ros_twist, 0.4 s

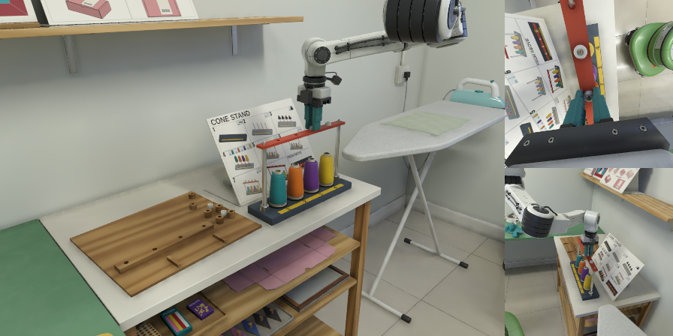R 639 -290 1048, 0 0 -100, -94 33 0, 18. Base. Camera 218 852 1396, 45 -81 -38, -88 -48 -2

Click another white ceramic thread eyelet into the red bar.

twist: {linear: {x: 0.000, y: 0.001, z: -0.007}, angular: {x: 0.00, y: 0.00, z: 0.00}}
gripper: {position: 0.000}
cmd_vel: {linear: {x: 0.000, y: 0.000}, angular: {z: 0.000}}
